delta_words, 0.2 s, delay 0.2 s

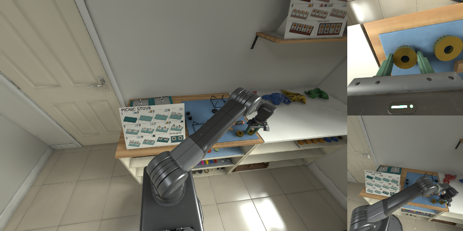R 591 730 530, 0 100 0, -100 0 -2, 51. Base. Head -6 46. Camera 758, 0 72 69, 100 0 0

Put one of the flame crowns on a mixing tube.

R left 4 up 27 away 2 close 10 B500500500
